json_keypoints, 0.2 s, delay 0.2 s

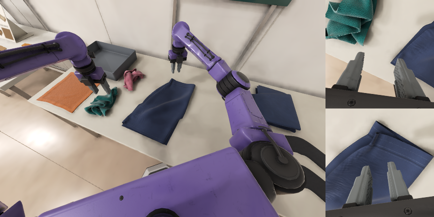R 643 -269 964, 0 0 -100, -4 -100 0, 28. L 548 154 1013, 0 0 -100, -34 -94 0, 51. Base. Head -17 57. Camera 117 -21 1416, 52 -16 -84, -29 -96 0
{"right": {"points": [643.1, -269.0, 1084.1, 644.4, -244.9, 964.2, 642.5, -292.8, 964.1]}, "left": {"points": [548.1, 154.0, 1132.5, 536.0, 120.5, 1012.5, 560.3, 187.7, 1012.6]}, "base": [0.0, 0.0, 0.000], "head": [-0.299, 1.000]}

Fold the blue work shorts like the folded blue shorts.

{"right": {"points": [644.9, -283.0, 1061.4, 639.7, -257.7, 941.3, 650.5, -309.0, 941.5]}, "left": {"points": [548.1, 153.8, 1132.4, 536.0, 120.4, 1012.4, 560.3, 187.5, 1012.5]}}
